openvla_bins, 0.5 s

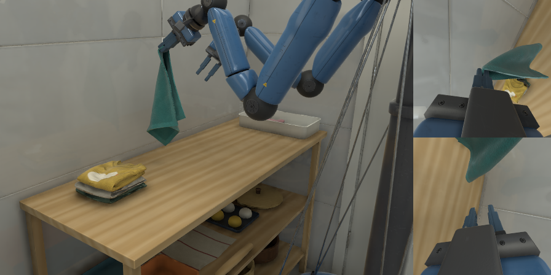R -13 -228 1419, -62 78 10, -78 -62 -5, 28. L -134 -286 1234, -69 45 56, 52 85 -5, 3. Base. Camera 526, 2 -95 -31

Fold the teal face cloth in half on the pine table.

128 128 128 128 128 128 76 128 128 128 128 128 128 1 128 128 128
